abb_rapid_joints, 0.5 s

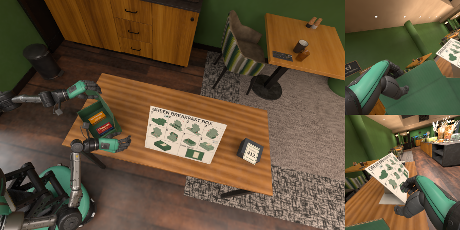R joints 48 30 -30 112 -10 -89 108, 652 -228 191, 76 17 -63, 34 -92 17, 48, tips 15 15 124, 21 79 126, 4 78 125, -13 79 122, -27 81 109. L joints 75 28 -53 102 10 -56 57, 683 16 281, 67 -25 -70, -70 10 -71, 19, tips 15 -29 124, 21 -63 126, 4 -62 125, -13 -63 122, -27 -65 109. Torso joints 182. Base. Camera 542 -604 1065, 39 29 -87, 71 -69 9
T_ROB_R: MoveAbsJ [47.8,29.8,-29.6,112.4,-10.5,-89.3,108.4], vmax, fine, tool0;
T_ROB_R: g_MoveTo 48.2;
T_ROB_R: Set_thumb [15.2,15.2,124.5];
T_ROB_R: Set_index [21.1,78.6,125.6];
T_ROB_R: Set_middle [3.7,78.2,125.3];
T_ROB_R: Set_ring [-12.5,79.0,121.6];
T_ROB_R: Set_little [-27.5,80.5,109.4];
T_ROB_L: MoveAbsJ [74.6,28.4,-53.0,102.3,10.2,-55.9,57.4], vmax, fine, tool0;
T_ROB_L: g_MoveTo 18.5;
T_ROB_L: Set_thumb [15.4,-28.8,124.3];
T_ROB_L: Set_index [21.0,-62.5,125.6];
T_ROB_L: Set_middle [4.5,-62.1,125.4];
T_ROB_L: Set_ring [-12.9,-62.9,121.5];
T_ROB_L: Set_little [-27.1,-64.9,109.3];
Set_torso [181.8];
Set_base [0.0,0.0,0.0];

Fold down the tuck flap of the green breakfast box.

T_ROB_R: g_MoveTo 48.1;
T_ROB_R: Set_thumb [15.3,15.3,124.4];
T_ROB_R: Set_index [21.2,79.4,125.2];
T_ROB_R: Set_middle [3.6,78.7,125.5];
T_ROB_R: Set_ring [-12.6,79.1,121.5];
T_ROB_R: Set_little [-27.2,80.3,109.2];
T_ROB_L: MoveAbsJ [72.9,29.6,-52.8,105.5,9.1,-57.2,58.3], vmax, fine, tool0;
T_ROB_L: g_MoveTo 6.8;
T_ROB_L: Set_thumb [14.5,-36.9,124.4];
T_ROB_L: Set_index [21.0,-62.8,125.6];
T_ROB_L: Set_middle [4.5,-52.4,125.5];
T_ROB_L: Set_ring [-12.9,-53.2,121.6];
T_ROB_L: Set_little [-27.2,-58.4,109.4];
